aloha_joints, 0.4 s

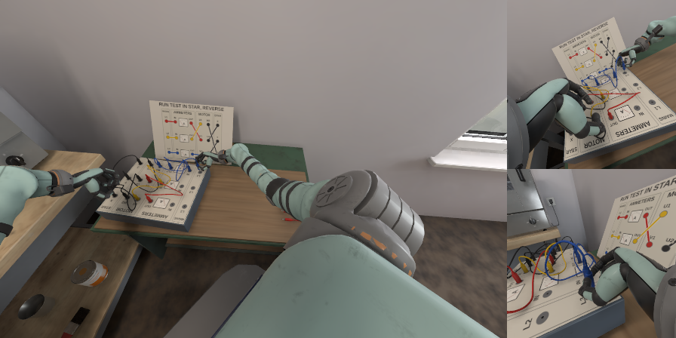R joints 32 23 10 49 106 -64 -5, 596 -270 117, 13 84 -52, 99 -8 11, 1, tips 17 28 90, 15 47 92, 5 37 53. L joints 64 23 -40 61 98 -75 17, 584 3 238, -26 -27 -93, -72 69 0, 11, tips 14 -22 90, 14 -57 92, 6 -36 62. Torso joints 297. Base. Head -46 46. Camera 87 -59 699, 42 -50 -75, -72 -69 5
[1.117, 0.395, -0.693, 1.060, 1.713, -1.303, 0.299, 0.14, 0.014, -0.022, 0.090, 0.014, -0.057, 0.092, 0.006, -0.036, 0.062, 0.551, 0.400, 0.171, 0.862, 1.852, -1.114, -0.082, 0.02, 0.017, 0.028, 0.090, 0.015, 0.047, 0.092, 0.005, 0.037, 0.053, 0.297, 0.000, 0.000, 0.000, -0.810, 0.802]

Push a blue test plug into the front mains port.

[1.117, 0.395, -0.693, 1.061, 1.713, -1.303, 0.300, 0.14, 0.014, -0.022, 0.090, 0.014, -0.056, 0.091, 0.006, -0.037, 0.063, 0.549, 0.373, 0.218, 0.832, 1.895, -1.114, -0.212, 0.00, 0.018, 0.037, 0.086, 0.017, 0.039, 0.087, 0.005, 0.037, 0.054, 0.297, 0.000, 0.000, 0.000, -0.808, 0.801]
